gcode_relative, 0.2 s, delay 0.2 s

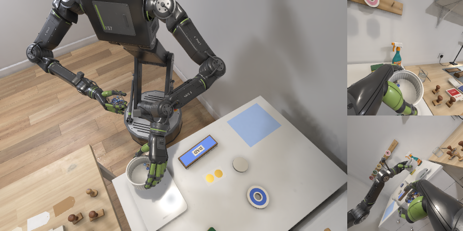R 368 91 141, -34 94 1, 94 34 -1, 36, tips 16 28 123, 21 94 127, 4 62 125, -12 75 121, -28 98 106. L 655 281 157, 59 -47 -66, -72 -67 -17, 96, tips 14 8 123, 21 -113 120, 4 -110 124, -13 -107 121, -28 -103 103. Camera 791 466 799, -50 -17 -85, -25 97 -5

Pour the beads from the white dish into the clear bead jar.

T1 G91 G1 X0.0 Y0.0 Z0.0 A0.0 B0.0 C0.0 S20.3
T2 G91 G1 X-18.6 Y-19.1 Z18.6 A2.8 B-3.8 C-7.0 S89.7
T2 M100 (ring) -0.3 -1.5 -0.4
